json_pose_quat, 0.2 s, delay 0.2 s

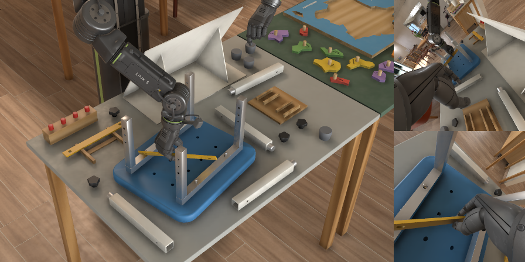R 517 -267 72, 2 45 -90, -5 -89 -45, 0, tips 11 31 104, 14 45 105, 5 38 52, -9 36 47, -18 35 43. L 414 157 241, 1 0 -100, -15 99 0, 23, tips 13 -15 105, 13 -64 105, 5 -36 62, -8 -34 55, -18 -33 50. Base. Camera 1412 -1036 1203, -55 52 -66, 68 73 1
{"right": {"position": [0.517, -0.267, 0.072], "rotation": [0.229, -0.973, 0.025, -0.005], "gripper": 0.000, "thumb": [0.011, 0.031, 0.104], "index": [0.014, 0.045, 0.105], "middle": [0.005, 0.038, 0.052], "ring": [-0.009, 0.036, 0.047], "little": [-0.018, 0.035, 0.043]}, "left": {"position": [0.414, 0.157, 0.241], "rotation": [0.003, -0.077, 0.997, -0.001], "gripper": 0.023, "thumb": [0.013, -0.015, 0.105], "index": [0.013, -0.064, 0.105], "middle": [0.005, -0.036, 0.062], "ring": [-0.008, -0.034, 0.055], "little": [-0.018, -0.033, 0.050]}, "base": [0.000, 0.000, 0.000]}

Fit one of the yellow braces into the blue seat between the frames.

{"right": {"position": [0.517, -0.262, 0.066], "rotation": [0.231, -0.973, 0.026, -0.008], "thumb": [0.018, 0.039, 0.101], "index": [0.016, 0.037, 0.101], "ring": [-0.009, 0.035, 0.047]}, "left": {"rotation": [0.003, -0.077, 0.997, 0.000], "thumb": [0.013, -0.015, 0.104], "index": [0.012, -0.064, 0.105], "middle": [0.005, -0.037, 0.061], "little": [-0.018, -0.033, 0.049]}}
